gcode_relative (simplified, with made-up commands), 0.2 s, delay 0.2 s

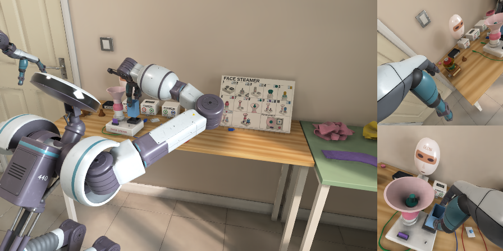R 677 79 169, -1 17 -99, 99 14 2, 26, tips 21 25 153, 22 88 154, 9 55 79. L 447 556 275, 0 0 -100, -100 0 0, 119, tips 21 14 152, 30 -130 154, 6 -130 154. Base. Camera -417 -834 722, 79 41 -44, 47 -88 3

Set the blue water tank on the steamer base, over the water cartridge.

T1 G91 G1 X0.2 Y0.0 Z-5.0 A0.0 B0.0 C0.0 S10.4
T1 M100 (thumb) 1.0 0.9 0.2
T1 M100 (index) 0.1 1.2 0.8
T1 M100 (middle) 0.0 1.0 -0.9
